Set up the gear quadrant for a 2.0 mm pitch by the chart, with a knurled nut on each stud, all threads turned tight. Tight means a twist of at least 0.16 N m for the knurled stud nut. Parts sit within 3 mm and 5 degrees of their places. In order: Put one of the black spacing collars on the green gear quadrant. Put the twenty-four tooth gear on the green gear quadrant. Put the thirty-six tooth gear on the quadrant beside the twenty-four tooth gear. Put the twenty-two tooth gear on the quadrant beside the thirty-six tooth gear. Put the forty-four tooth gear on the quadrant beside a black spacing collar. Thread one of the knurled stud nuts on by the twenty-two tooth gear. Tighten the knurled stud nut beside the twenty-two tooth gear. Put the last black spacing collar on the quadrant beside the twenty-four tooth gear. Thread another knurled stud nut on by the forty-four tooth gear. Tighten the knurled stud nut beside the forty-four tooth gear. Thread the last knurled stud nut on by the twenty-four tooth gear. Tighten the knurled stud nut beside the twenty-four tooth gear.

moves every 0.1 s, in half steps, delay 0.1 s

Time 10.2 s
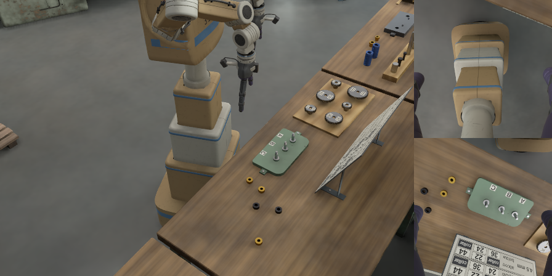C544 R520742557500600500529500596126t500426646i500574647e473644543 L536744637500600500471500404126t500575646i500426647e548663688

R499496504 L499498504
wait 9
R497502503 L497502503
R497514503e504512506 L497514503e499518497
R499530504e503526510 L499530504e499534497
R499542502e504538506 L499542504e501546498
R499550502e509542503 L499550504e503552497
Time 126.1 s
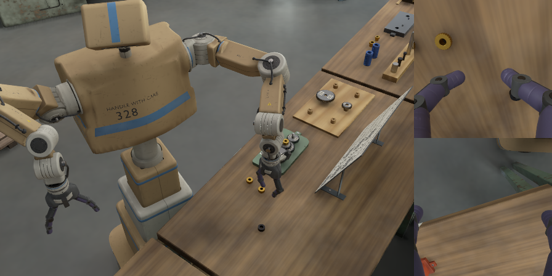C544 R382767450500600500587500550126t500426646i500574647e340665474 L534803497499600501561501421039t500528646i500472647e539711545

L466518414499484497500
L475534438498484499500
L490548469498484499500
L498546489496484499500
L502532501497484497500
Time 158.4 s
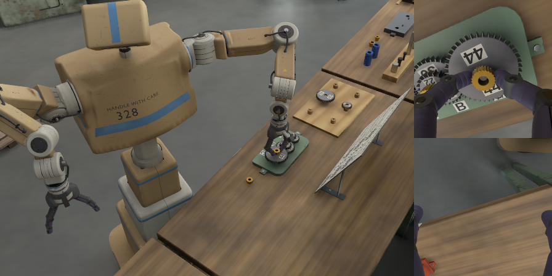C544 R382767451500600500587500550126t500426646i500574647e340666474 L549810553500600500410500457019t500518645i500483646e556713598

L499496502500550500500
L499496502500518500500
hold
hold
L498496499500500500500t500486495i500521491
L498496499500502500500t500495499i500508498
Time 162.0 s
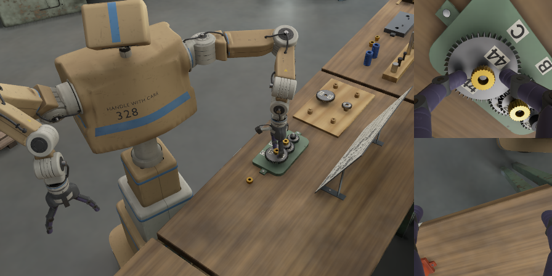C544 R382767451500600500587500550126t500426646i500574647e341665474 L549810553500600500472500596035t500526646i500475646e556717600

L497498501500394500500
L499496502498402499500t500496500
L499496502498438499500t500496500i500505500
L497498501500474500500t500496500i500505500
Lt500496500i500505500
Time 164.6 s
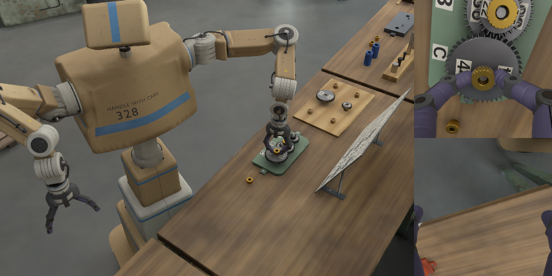C544 R382767451500600500587500550126t500426646i500574647e341665474 L549810553500600500587501451018t500518645i500483646e556716599

L499494502500610500500
L499494502501610498500
L497494501499612497500e501492496
L497494501500610500500
L500494500500604500500
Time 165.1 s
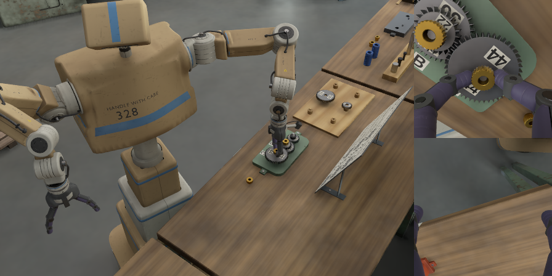C544 R382767451500600500587500550126t500426646i500574647e341665474 L549810553500600500501500400018t500518645i500483646e556714599

L497494501500578500500
L497494501498550499500
L497494501498538499500
L497494501500534500500
L497494501500534500500
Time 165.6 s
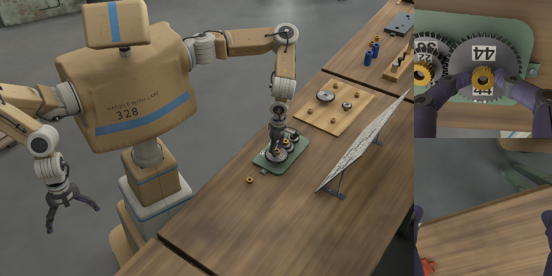C544 R382767451500600500587500550126t500426646i500574647e341665474 L549810553500600500445500416018t500518645i500483646e556714599

L497494501500534500500
L497494501500524500500
L497496501500500500500
hold
L497496501
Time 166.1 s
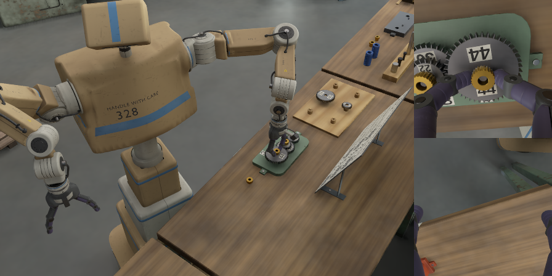C544 R382767451500600500587500550126t500426646i500574647e341665474 L549810553500600500433500426018t500518645i500483646e556714599

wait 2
Lt500473486i500539477
Lt500486495i500520492
Lt500501500i500500501
Lt500502500i500498500
L497496501t500504500i500496500
Li500497499
hold
Lt500501500i500498500
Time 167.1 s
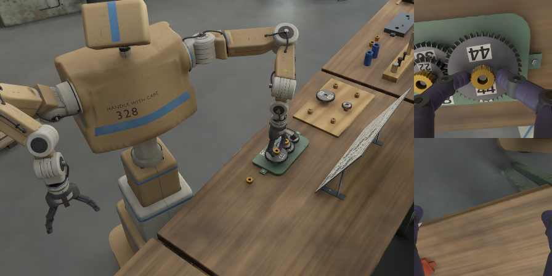C544 R382767451500600500587500550126t500426646i500574647e341665474 L549810553500600500433500426027t500522645i500479646e556714599

Lt500501500i500498500
Lt500502501i500498501
hold
L499496502500496500500
L499496502500490500500i500499500
L497494501500466500500
L497494501500434500500
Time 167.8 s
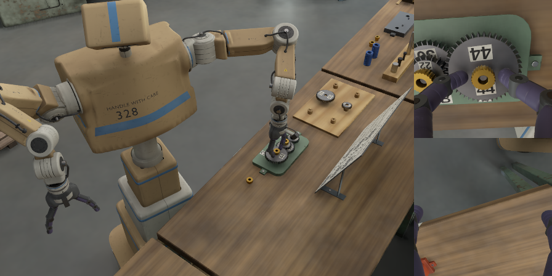C544 R382767451500600500587500550126t500426646i500574647e341665474 L549810553500600500438500421033t500525646i500476647e556714599

L497494501500414500500
L499492502500408500500
L497492501500408500500
L497494501500410500500e502498494
L497494501501432498500
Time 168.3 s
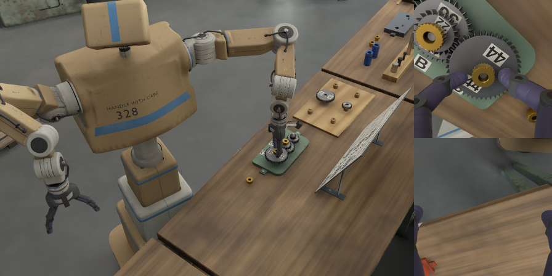C544 R382767451500600500587500550126t500426646i500574647e341665474 L549809553500600500506500400033t500525646i500475647e556715600

L498496499500470500500
L497498501500494500500
hold
hold
L499490502
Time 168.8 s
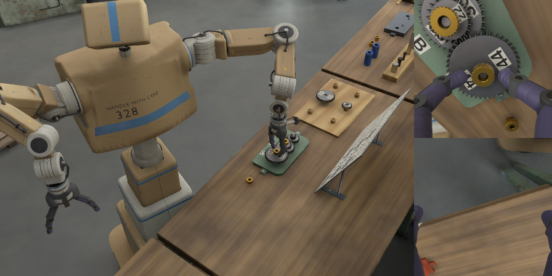C544 R382767451500600500587500550126t500426646i500574647e341665474 L549809553500600500536500407033t500525646i500475647e556715600

L499476502
L488470492500498500500
L472474478500496500500t500501500
L456480462500488500500t500504500i500497500
L442488448500480500500
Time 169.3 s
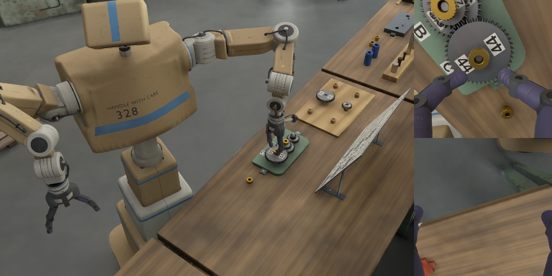C544 R382767451500600500587500550126t500426646i500574647e341665474 L545803550500600500539500408034t500525646i500475647e556713598

L433494443502476501500e496492412
L433498443500474500500e488486407
L433504443500474500500e485488408
L435512444499474502500e476500409
L449526457499474502500e476512428
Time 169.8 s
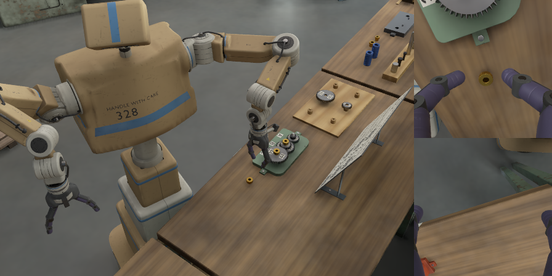C544 R382767450500600500587500550126t500426646i500574647e341665474 L528804534501600500559500419040t500529646i500472647e554711575

L469540474497474501500e485528457
L486540491498474499500
L496530501500474500500
L499518502499480502500
L499506502
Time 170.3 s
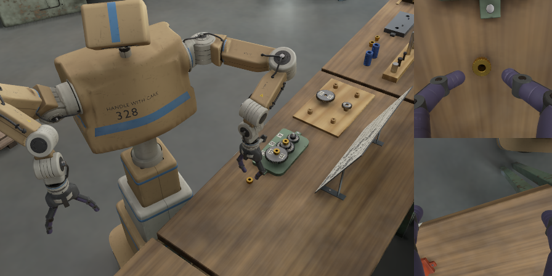C544 R382767451500600500587500550126t500426646i500574647e341665474 L522813529500600501577501436040t500529646i500472647e550716564

L501500503498498499500
hold
hold
L497504501
L493516502
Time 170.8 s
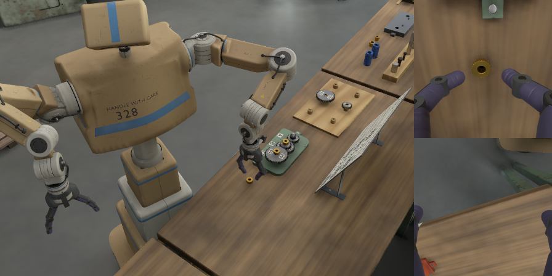C544 R382767451500600500587500550126t500426646i500574647e341665474 L522814529500600500578500438040t500529646i500472647e551717565

L493526502
L496528501t500498500i500502500
L497524501t500497499i500503499
L499514502t500493498i500510497
L499506504t500497499i500504499
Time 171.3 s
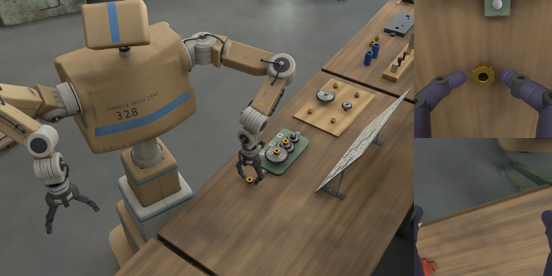C544 R382767450500600500587500550126t500426646i500574647e341665474 L521821528500600500578500437036t500526646i500474646e550722563

Lt500494499i500509498
L499498502t500499501i500501501
Lt500494499i500508498
Lt500500501i500500501
L499498502t500496498i500507498
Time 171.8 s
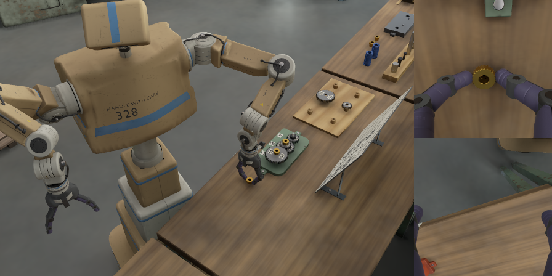C544 R382767450500600500587500550126t500426646i500574647e341665474 L521822528500600500578500437023t500521645i500482645e550722563

Lt500491497i500513496
Lt500489496i500516494
Lt500489496i500516494
Lt500489496
hold
hold
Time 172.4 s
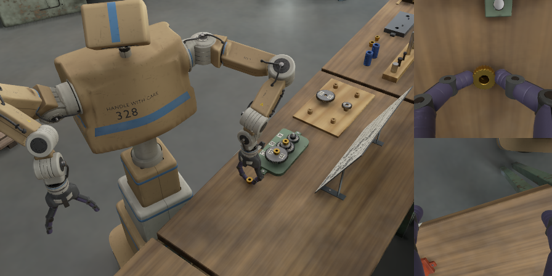C544 R382767450500600500587500550126t500426646i500574647e341665474 L521822528500600500578500437020t500520645i500483645e550722563

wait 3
L501498503
hold
hold
L499496502
L499482502
L499466502
L502446507
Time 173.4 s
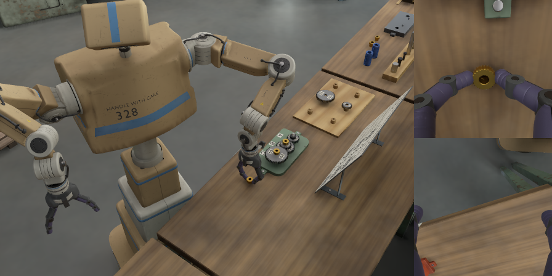C544 R382767450500600500587500550126t500426646i500574647e341665474 L521821529500600500578500437020t500520645i500483645e550722563

L510432514
L531430534
Re503500497 L551440555e523460574
L563464568e518474589
L571484575
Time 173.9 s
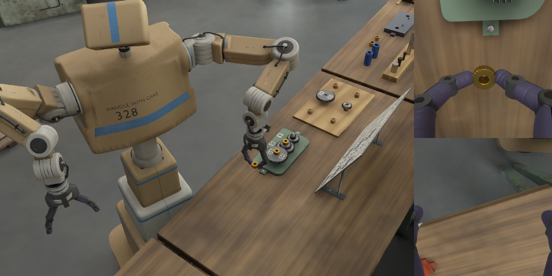C544 R382767450500600500587500550126t500426646i500574647e341665474 L526806534500600499578499438020t500520645i500483645e554712575

L576494579
L575498578
L573498578
L571498577
L575496578
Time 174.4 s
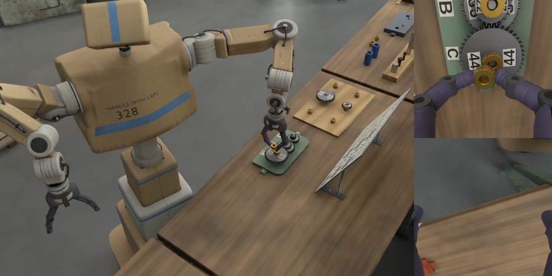C544 R382767451500600500587500550126t500426646i500574647e341665474 L548803556499600499578500437020t500520645i500483645e556712604

L571498575
L561502568
L549504553
L534508535
L519510519
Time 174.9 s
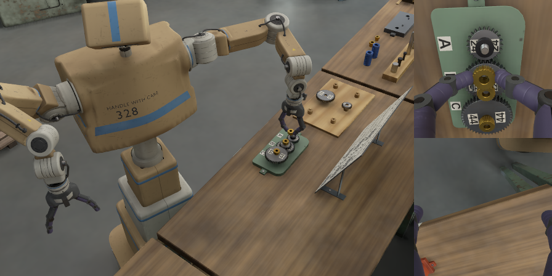C544 R382767451500600500587500550126t500426646i500574647e341665474 L566804575499600499578501437020t500520645i500483645e551716622

L507506511
hold
hold
L498496499501500498500
hold
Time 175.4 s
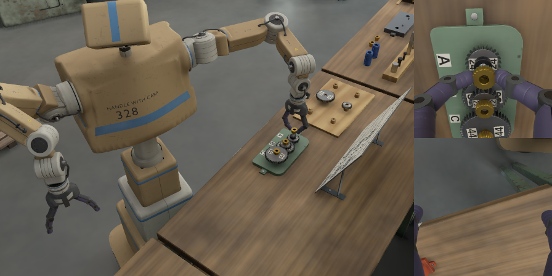C544 R382767451500600500587500550126t500426646i500574647e341665474 L569806578500600500578500437020t500520645i500483645e550716623

L496498501
L494500500
L494502500
L494506500
L496508501
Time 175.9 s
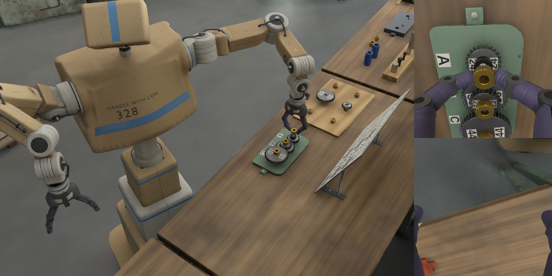C544 R382767451500600500587500550126t500426646i500574647e341665474 L569806577500600500578500437020t500520645i500483645e550716622

L497508501
L497506501
L497502501
hold
L497496501
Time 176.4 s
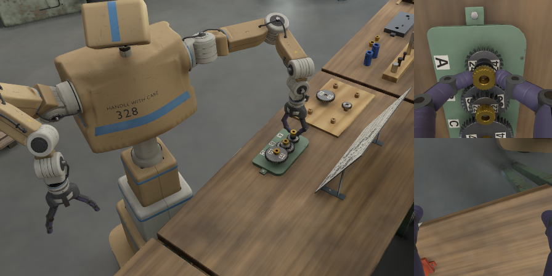C544 R382767451500600500587500550126t500426646i500574647e341665474 L569809578500600500578500438020t500520645i500483645e551716622

hold
hold
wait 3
L498498499500546500500
L498498499500594500500t500484494i500523490
L497498501500610500500t500483494i500525489
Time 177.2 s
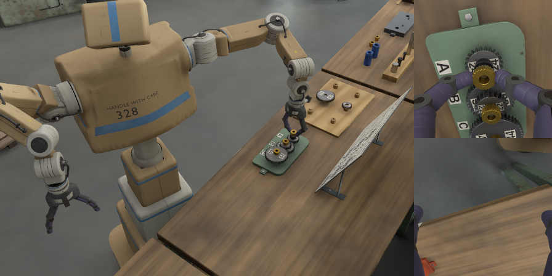C544 R382767451500600500587500550126t500426646i500574647e341665474 L569809578500600500561500421020t500520645i500483645e550716622

L497498501500610500500
L497498501500610500500
L497498501500610500500
L498498499498612499500
L498498499498608499500
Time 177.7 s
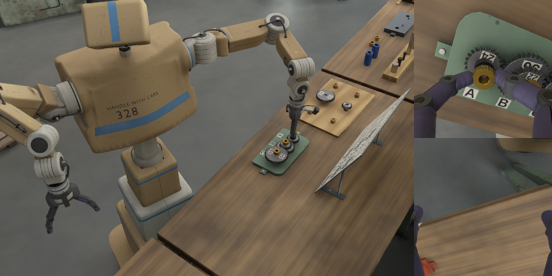C544 R382767451500600500587500550126t500426646i500574647e341665474 L569809577500600500463500407019t500519645i500483645e551716622

L497498501500594500500
L497498501501574498500
L497498501501540498500
L497498501500512500500
hold
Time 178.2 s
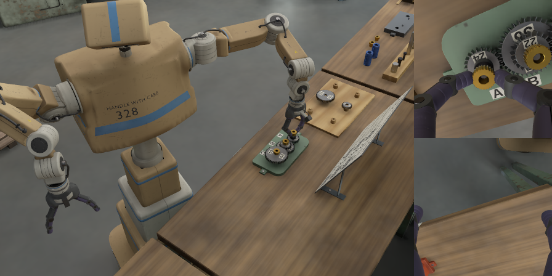C544 R382767451500600500587500550126t500426646i500574647e341665474 L569809577500600500414500449019t500519645i500483645e550717622

L497498501500500500500
Lt500487495i500519492
L497498501500502500500t500496499i500507498
Lt500501500i500499500
L497498501500504500500t500503500i500497500
L497498501500502500500t500504500i500496500
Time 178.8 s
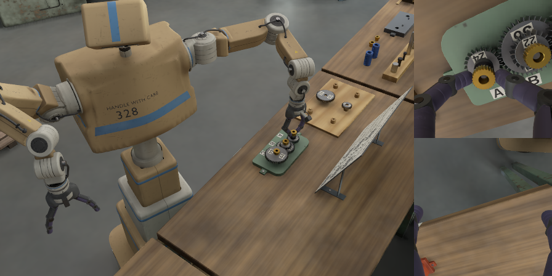C544 R382767451500600500587500550126t500426646i500574647e341665474 L569809577500600500414500450022t500520645i500482645e550717622

L497498501500492500500
L498498499500474500500i500497500
L498496499500440500500i500497501
L497496501500410500500t500501500i500497501
L497496503500394500500t500502501
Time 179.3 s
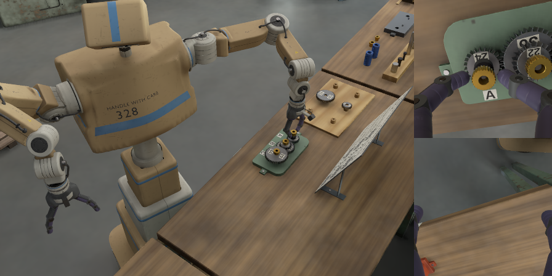C544 R382767451500600500587500550126t500426646i500574647e341665474 L569809577500600500434500425031t500524645i500477646e551717622

L497496501500394500500i500498501
L497496501501396498500
L496498501501394498500i500499500
L496498501500392500500
L496496501500392500500
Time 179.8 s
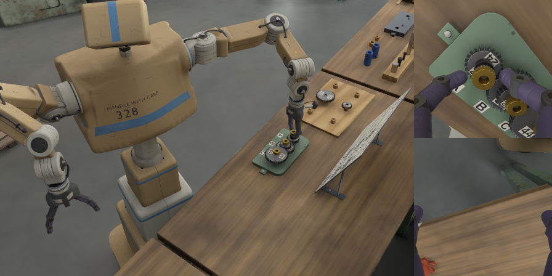C544 R382767451500600500587500550126t500426646i500574647e341665474 L569809577500600500527500404035t500526646i500475647e550717622

L496496501500392500500
L498496499498396499500
L498496499500394500500
L498496499500394500500
L498498499500394500500
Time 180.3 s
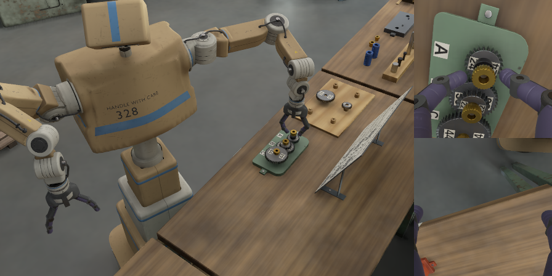C544 R382767451500600500587500550126t500426646i500574647e341665474 L569809577500600500593500463035t500526646i500475646e550717622

L497498501500392500500
L498496499500392500500
L498496499500394500500
L498498499500392500500
L497498501500390500500
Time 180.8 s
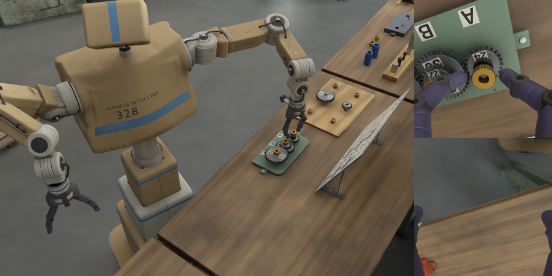C544 R382767451500600500587500550126t500426646i500574647e341665474 L569809577500600500574500567035t500526646i500475646e551717622

L497496501498394499500
L498496499498394499500
L498496499500396500500
L499496502500392500500
L499498502500394500500
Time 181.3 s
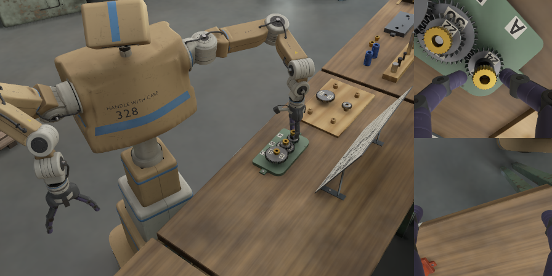C544 R382767451500600500587500550126t500426646i500574647e341665474 L569809577500600500482500598035t500526646i500475646e551717622

L499498502498392499500
L497496501498394499500
L497496501499394502500t500494500i500505500
L497496501499392502500
L497496501500400500500t500494500
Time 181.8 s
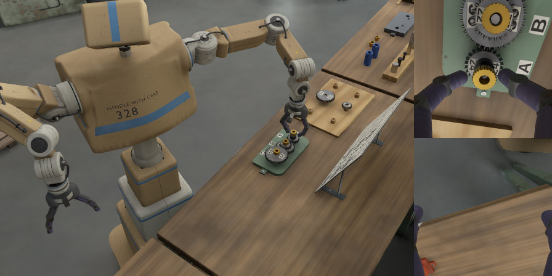C544 R382767451500600500587500550126t500426646i500574647e341665474 L569809577500600500407500537030t500523646i500477646e551717622

L497496501501436498500t500499500i500505500
L499498502500476500500i500505500
hold
Li500505500
Lt500491497i500509497
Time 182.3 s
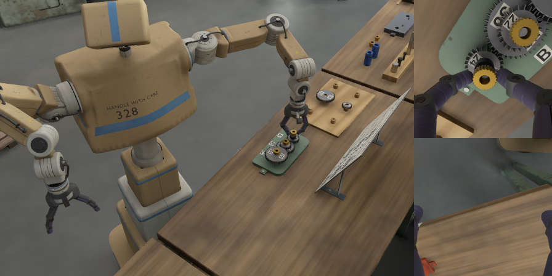C544 R382767451500600500587500550126t500426646i500574647e341665474 L569809577500600500400500498023t500522647i500483647e551717622

Lt500483494i500519492
L496496501t500478491i500527486
hold
L498496499499524497500t500479491i500528486
L498496499499568497500
L498496499500600500500
L498496499500608500500
